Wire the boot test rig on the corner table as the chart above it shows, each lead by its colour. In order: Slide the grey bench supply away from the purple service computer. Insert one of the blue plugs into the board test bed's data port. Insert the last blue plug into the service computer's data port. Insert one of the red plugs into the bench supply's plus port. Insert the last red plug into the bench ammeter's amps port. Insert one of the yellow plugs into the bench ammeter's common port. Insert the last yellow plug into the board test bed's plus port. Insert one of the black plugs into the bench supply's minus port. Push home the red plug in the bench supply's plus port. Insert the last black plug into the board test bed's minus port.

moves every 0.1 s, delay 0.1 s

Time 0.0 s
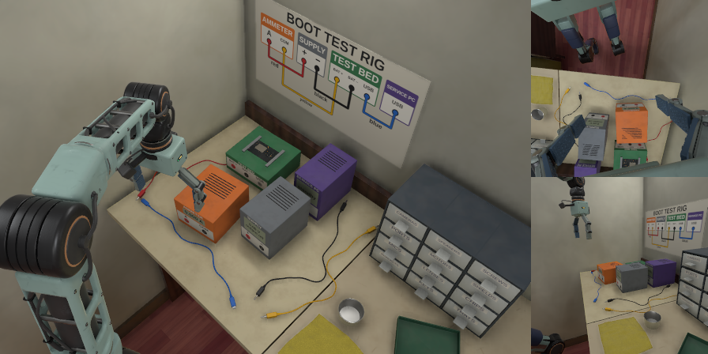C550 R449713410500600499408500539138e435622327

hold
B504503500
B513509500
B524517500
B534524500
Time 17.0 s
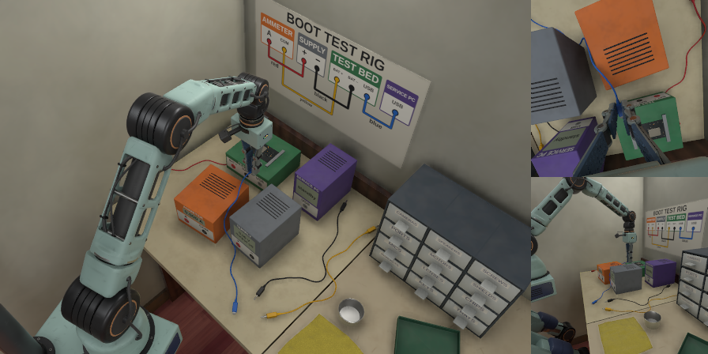C550 R494755470500600499425500566011e455647401

hold
hold
R500505502
R501511503e506506504
R502512503
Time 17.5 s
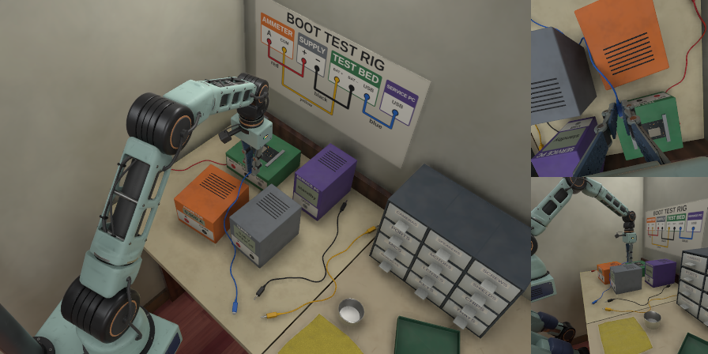C550 R494757470500600499424500565011e457648402

R502510502
R500509501
R499509500
R500508500
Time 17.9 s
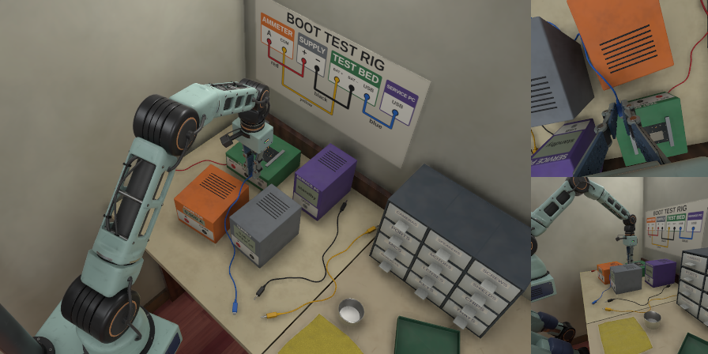C550 R494761471500600499424500566011e458650404

R500508500
R500509500
R500511500
R500515500
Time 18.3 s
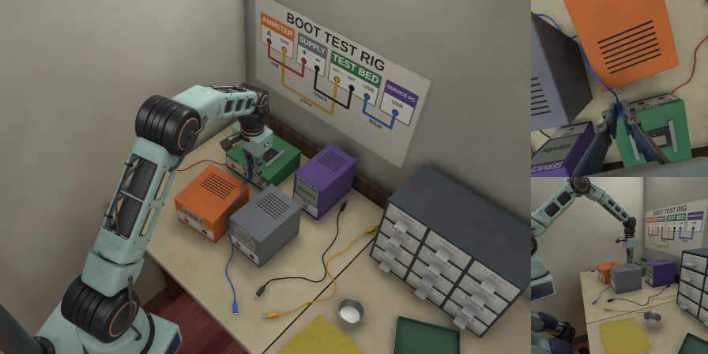C550 R494765471500600499424500565011e458651405

R500519500
R499522498
R498524497
R497520496
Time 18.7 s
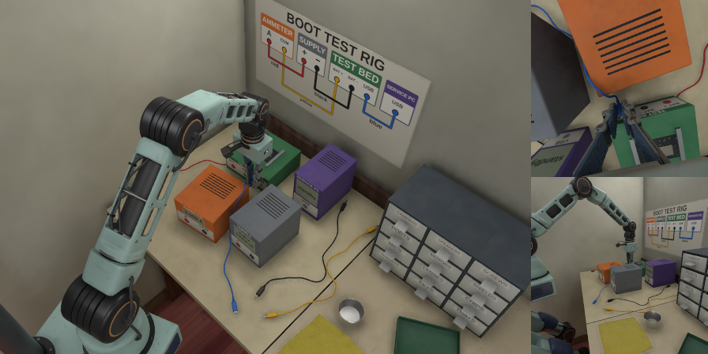C550 R494773470500600499424500565011e460655407

R496514497
R497507497
R499503499
hold
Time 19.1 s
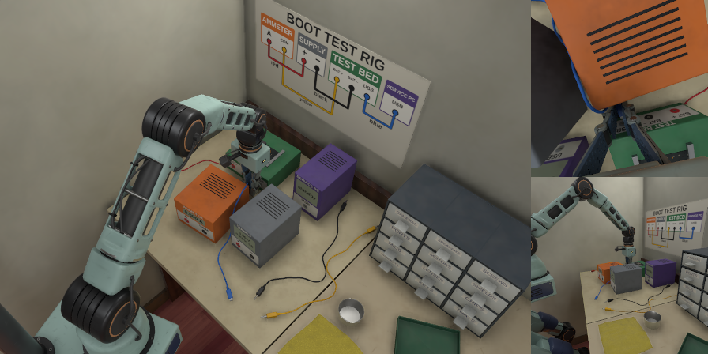C550 R492778469500600499424500565011e460655408

hold
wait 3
R503501503
R506501505
R506501506
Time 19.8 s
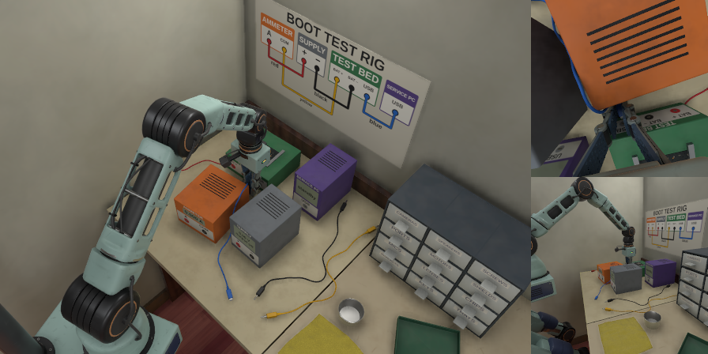C550 R493778470500600499424500565011e460656408

R505500505
R504500505
R505501506
R506501508
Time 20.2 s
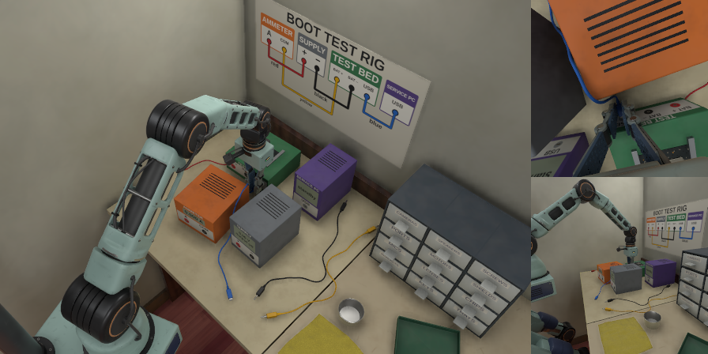C550 R495778472499600498424500565011e461658409

R508501509
R507501508
hold
hold
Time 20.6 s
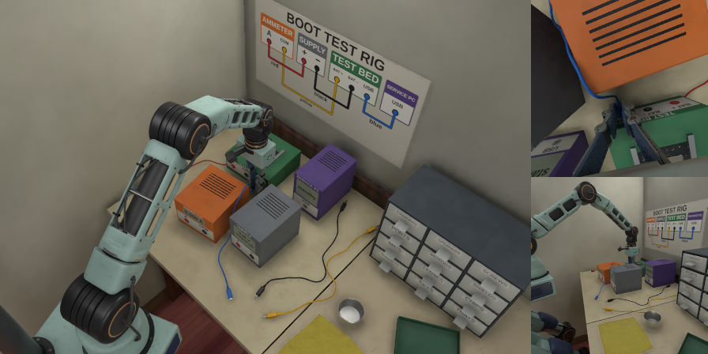C550 R496778473499600498424500565011e462660410

R503501504
R501501501
R500501500
R499501499
hold
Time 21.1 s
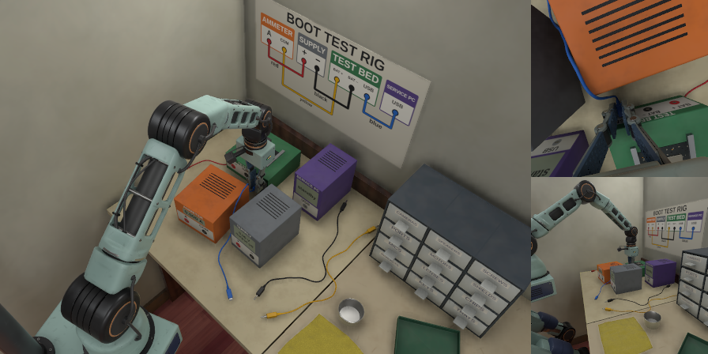C550 R496778473500600499424500565011e461658409

hold
hold
R500500500
R501500500499500500516
hold
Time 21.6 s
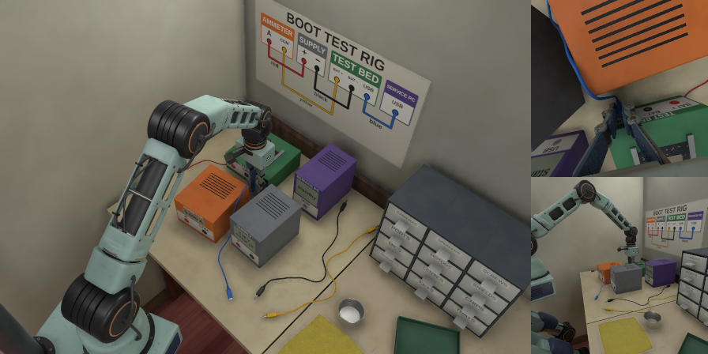C550 R496778473500600499424501565013e461658410

hold
R500500501
hold
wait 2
R499490497501501500500
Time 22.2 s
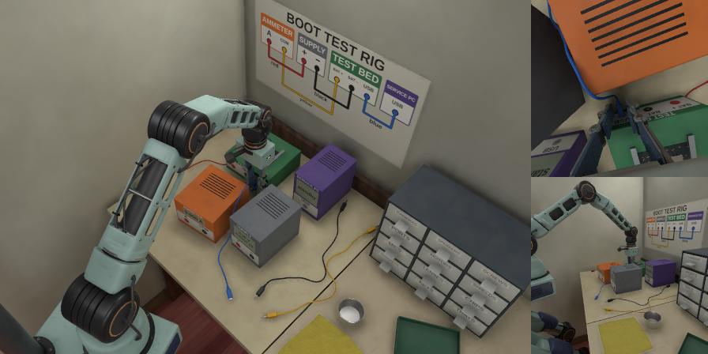C550 R496778473500600498424501565028e461659410

R497478493501503500500
R499468487500508500500
R501464484499513500500
R501465483499516501500
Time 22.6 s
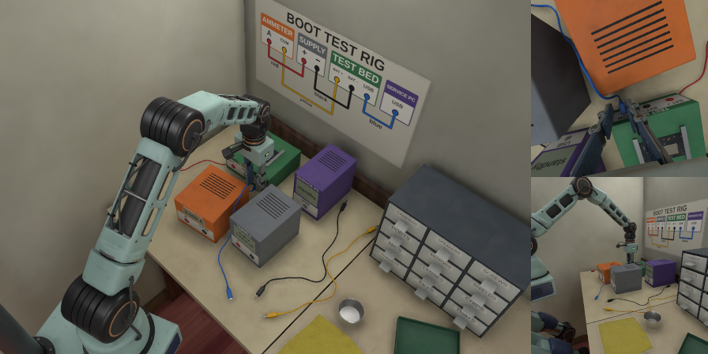C550 R496768469500600499430501572028e458650403

R499469482500518501500
R496475482500518500500
R492479481499518500500
R489482480499518500500
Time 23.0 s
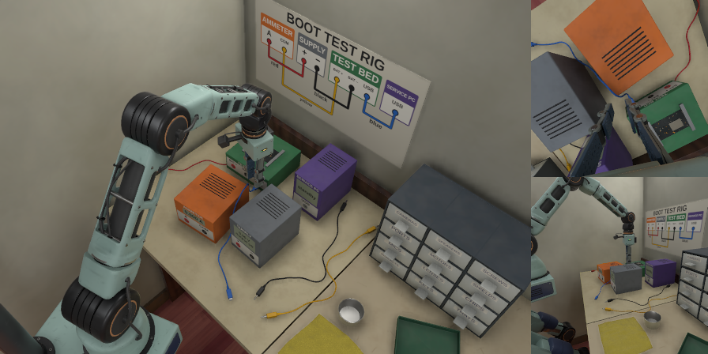C550 R494755461500600500452500588028e452641396

R488485479499519500500
R488488478499519500500
R488491476500518500500
R489493474500518500500
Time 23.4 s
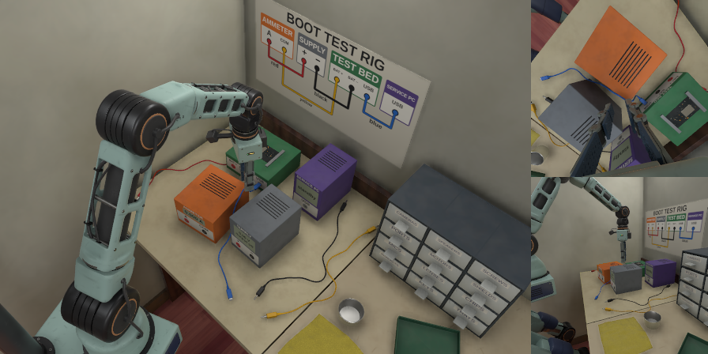C550 R489749451500600499479501598028e445634387

R490494472499519501500
R490496472499518501500
R491498471499518500500
R491498471500519500500
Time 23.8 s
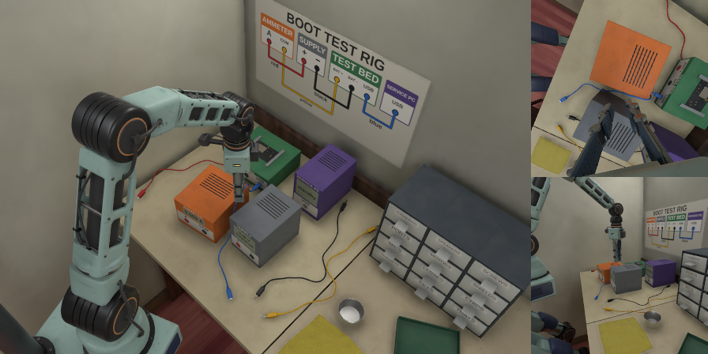C550 R484746439500600499507501600028e440629378

R492499471500518500500
R492500470499518500500
R492502471499518500500
R493504471499519500500
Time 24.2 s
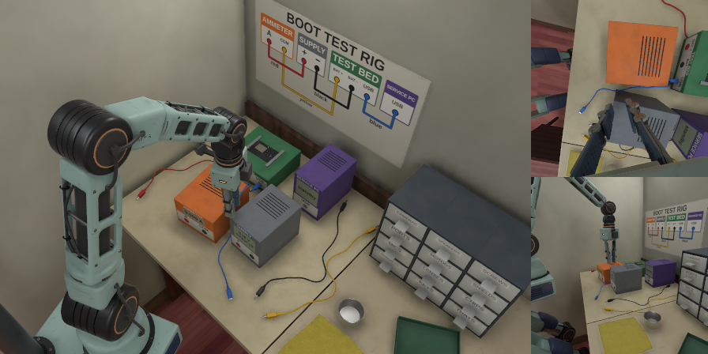C550 R480746426500600499535501594028e436625369

R494506472499518501500
R495509473500518501500
R497513474500519500500
R498517474499519500500
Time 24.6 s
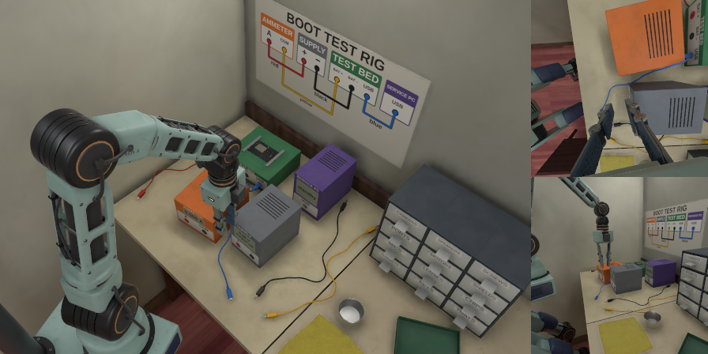C550 R478749414499600500560501580028e434623362

R499520476499518500500
R500522477500518500500
R501522478500518500500
R501523478499518500500
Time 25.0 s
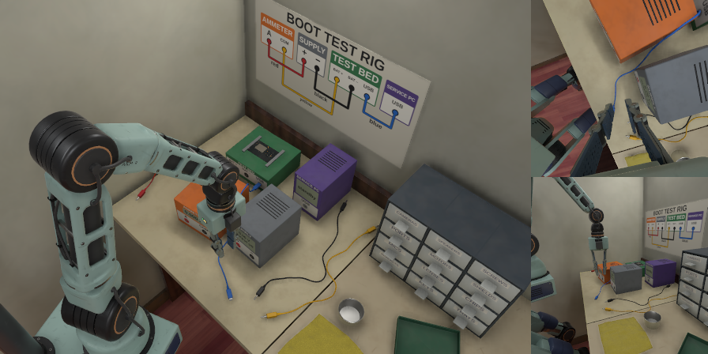C550 R477759403499600500580501560028e435624363

R502524479499518500500
R502523480500517499500
R502520482500515499500
R501515486500512500500
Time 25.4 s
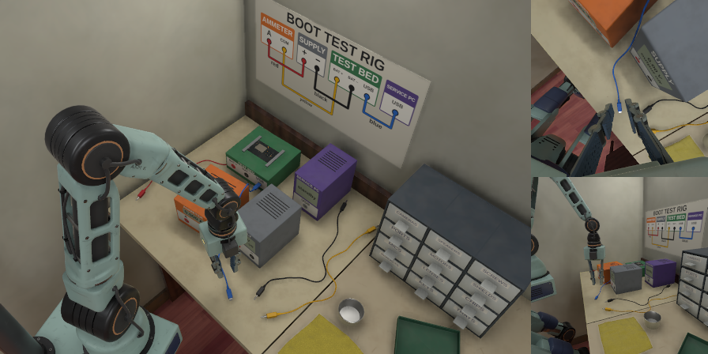C550 R478769394499600499593501537028e439625368

R501511491500508500500
R501505496
R499501498500501500500
hold
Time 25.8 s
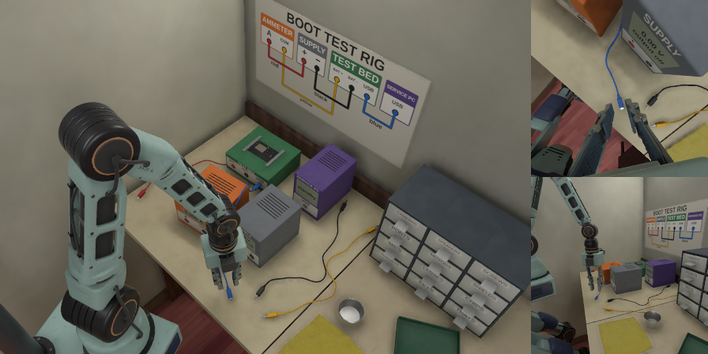C550 R478772391499600499596501527028e441626370

R500500500
hold
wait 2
R501511500
R501521500
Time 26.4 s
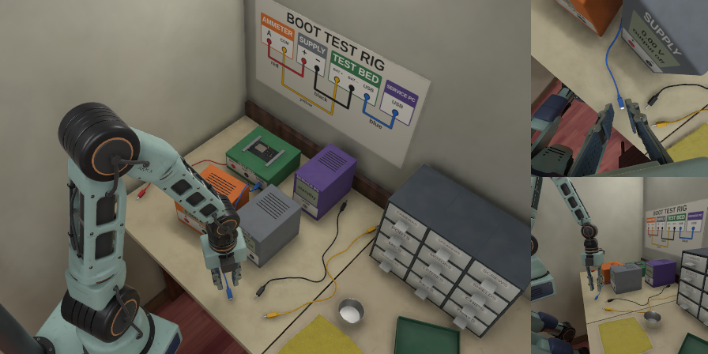C550 R478773391499600500596501527028e442627372

R501522500
R500519500
R500513500
R500509500
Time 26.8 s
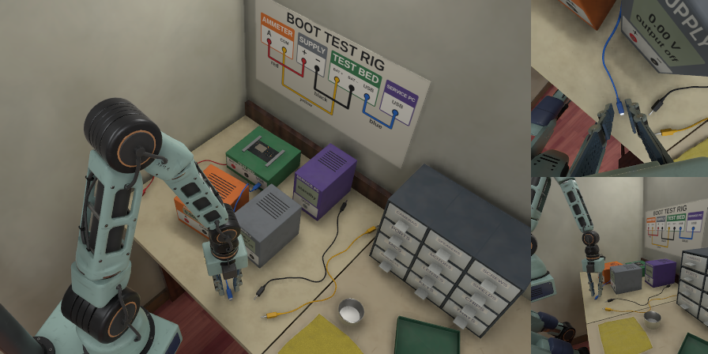C550 R478782391499600499596501527028e449631378

R500506500
R500504500
R500502500500500500490
R500502500500500500490
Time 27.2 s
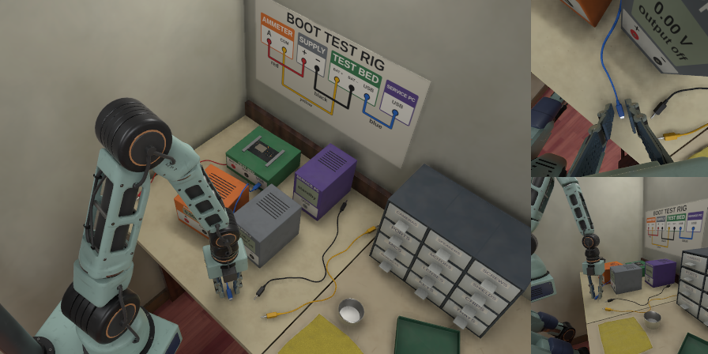C550 R478784391499600500596501527027e451631379

R500502500500500500490
R500502500500500500481
hold
hold
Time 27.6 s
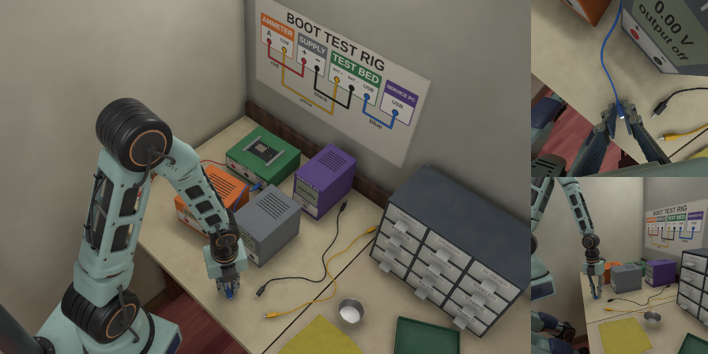C550 R478784391499600499596501527012e451632379

hold
hold
R499491501
R498480504500498500500
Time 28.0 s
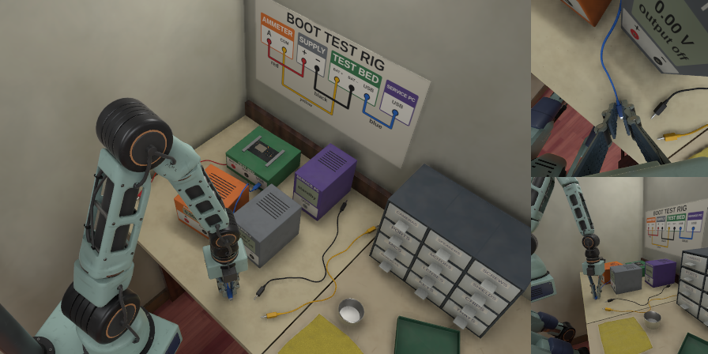C550 R478783391499600500596501527011e449631378

R496470513500492500500
R494466522499487500500
R492467527499484500500
R492468529500482500500
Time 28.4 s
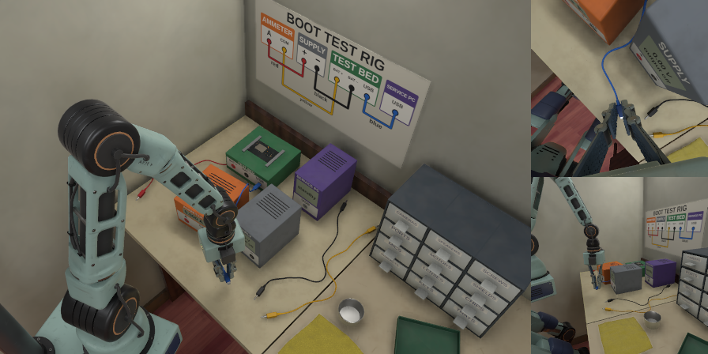C550 R476769399500600499590501543011e438626370

R492470530500482501500
R493472530500482501500
R494474531500482500500
R496476530501482500500
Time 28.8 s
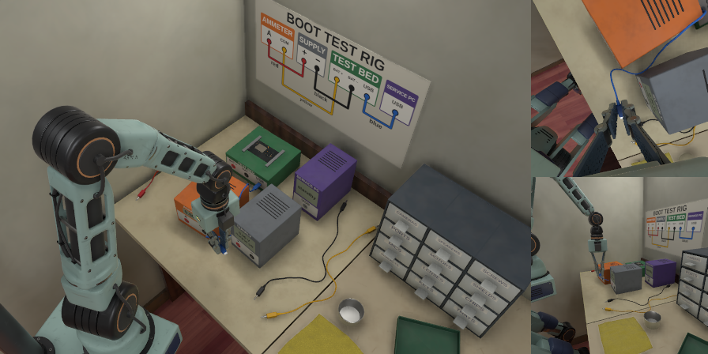C550 R473756412500600499575501566011e433624366

R499479529500482501500
R503481528500482501500
R508486527501482500500
R512489527501482500500
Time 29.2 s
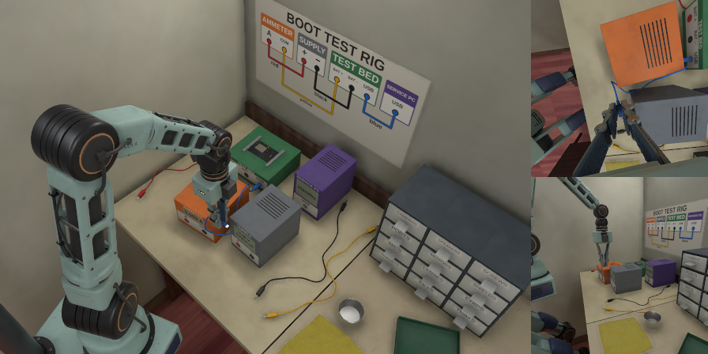C550 R474748425500600499554501584011e434625369

R516494527500482500500
R518497527500482500500
R519499525501482500500
R520499525501482500500
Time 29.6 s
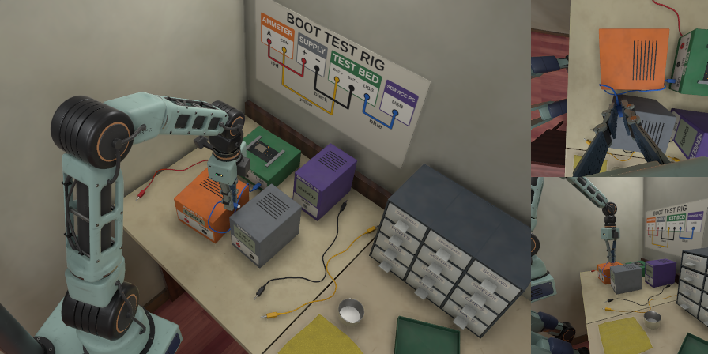C550 R482746436499600499528502596011e438628378

R521500525501483500500e517511518
R522501524501483500500
R523501523501482500500
R523501523501482499500
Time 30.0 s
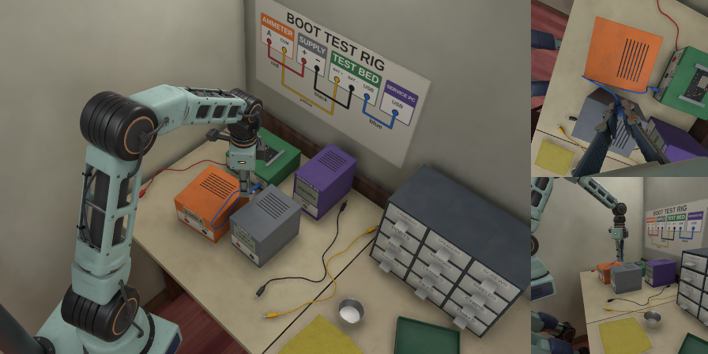C550 R491747446499600498501502600011e446634387

R524501521501483499500
R525501519501482499500
R527500516502483499500
R529499512502483499500
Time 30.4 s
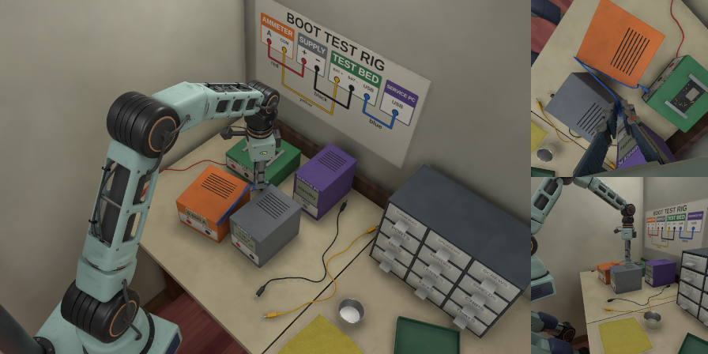C550 R501748454499600498474502596011e453640393

R530499505502483499500
R531498501502482498500
R529501494500482500500
R528501492500483500500
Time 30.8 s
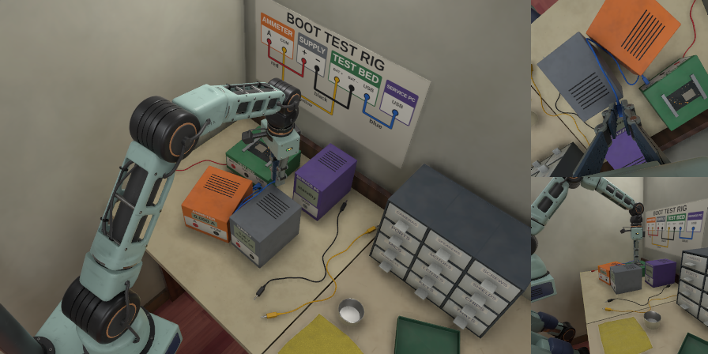C550 R514748454499600499449500586011e461644394

R527501490500483500500
R524500490500485499500
R518500493500489499500
R513500495500492500500
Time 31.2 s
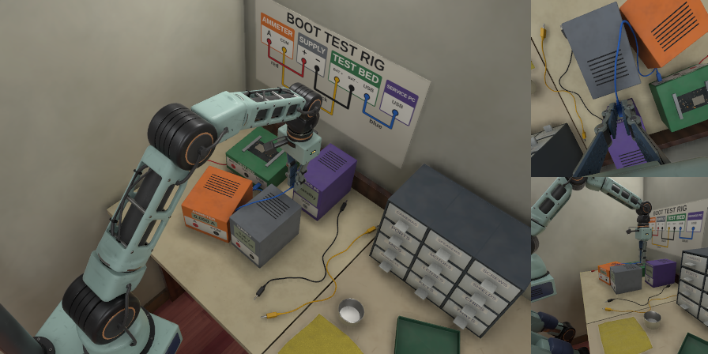C550 R524748450500600499431500572011e467646392

R507500497500496500500
hold
hold
hold
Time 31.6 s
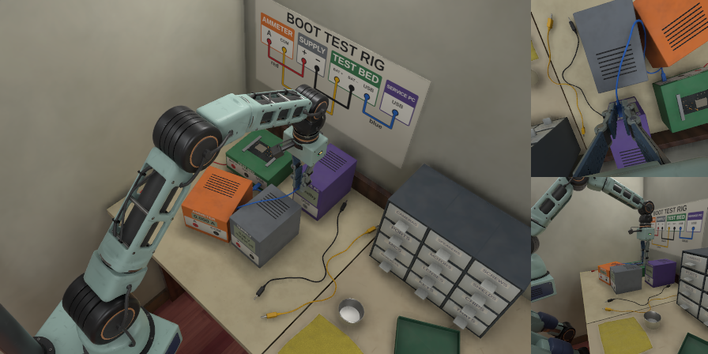C550 R526748449500600499429500570011e468647392

hold
R501506502
R502512503
R502512503
R501509502
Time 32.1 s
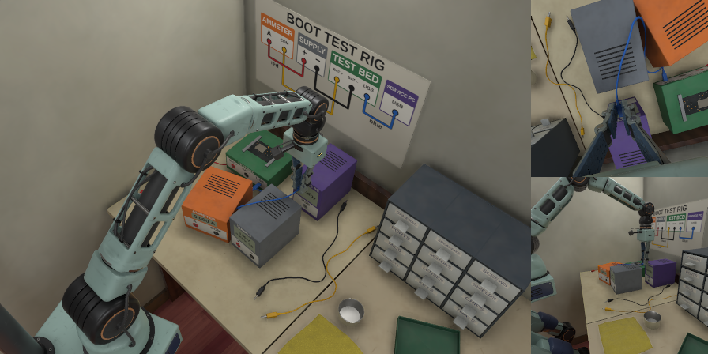C550 R527751450499600499429500570011e469649393

R500509500
R500509500
R500509500
R500509500
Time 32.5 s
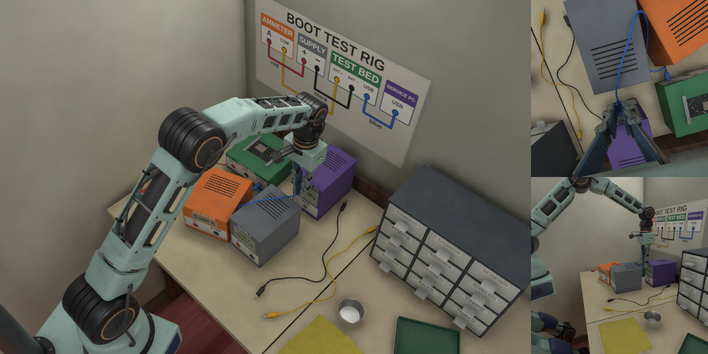C550 R527755450499600499429500570011e470650394

R500510500
R500511500
R500516500
R500521500
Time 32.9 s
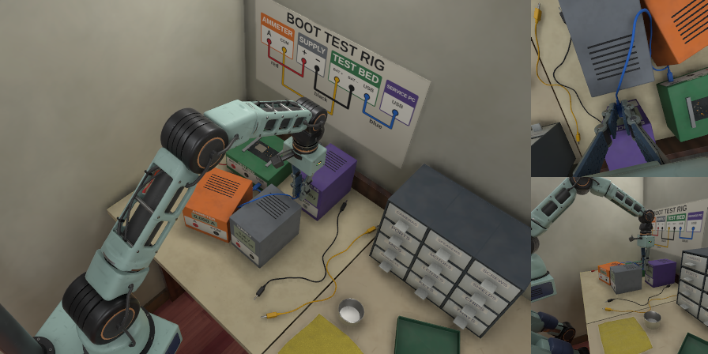C550 R527759450499600499429500570011e471651395

R500525500
R500526500
R499527499
R498525498
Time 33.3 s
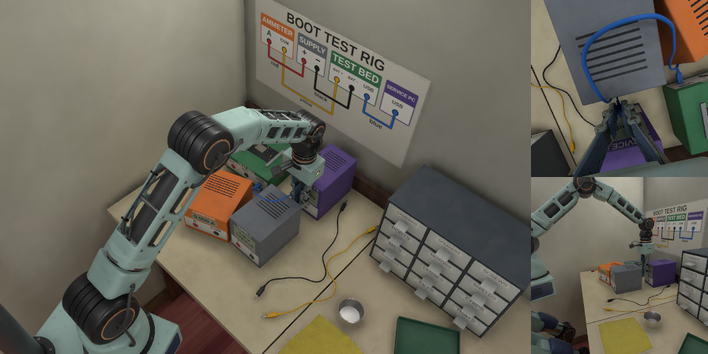C550 R527771450499600499429500570011e474656398

R496520496
R496512496
R498506498
hold
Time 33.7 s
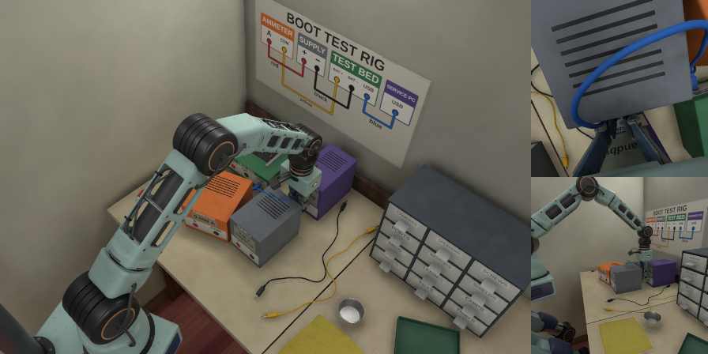C550 R525778449500600499429500570011e474657399

hold
hold
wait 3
R502499502
R505499503
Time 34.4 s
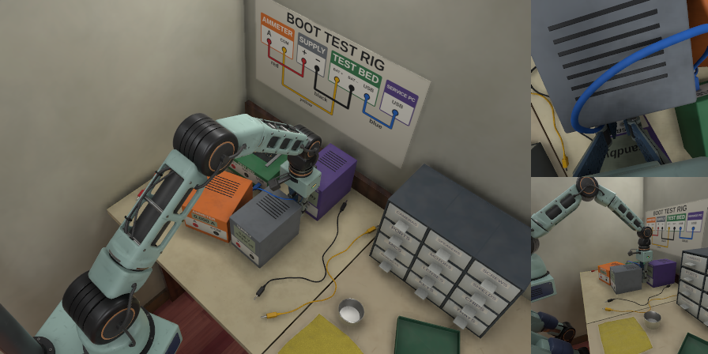C550 R526778449500600499429500570011e475658399

R506500504500499501500
R505500504
R504500505501500500500
R505501505
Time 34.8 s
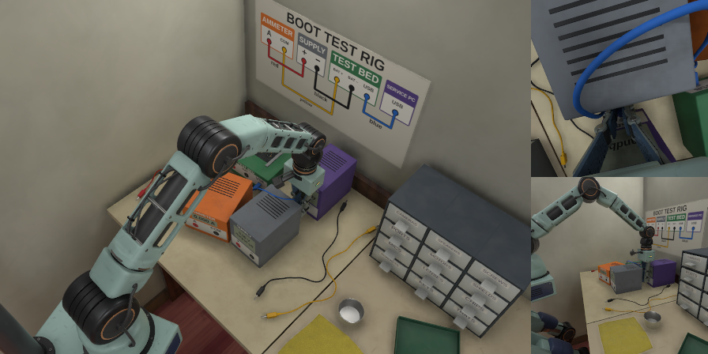C550 R527778450499600499428500569011e476660399

R507500507
R508500508
R506501507
hold
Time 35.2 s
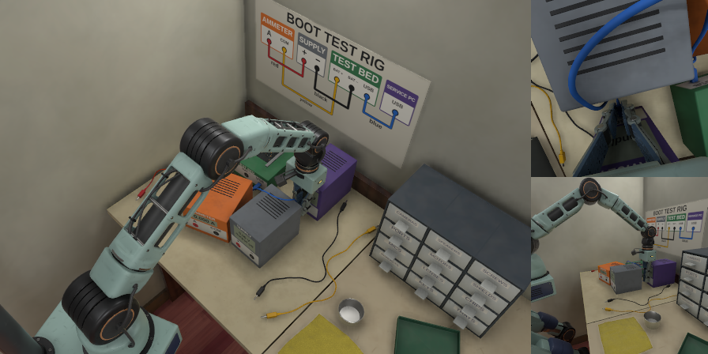C550 R529778452498600498428499569011e477662400

hold
R503501503
R501501501
R500500500
R499500499
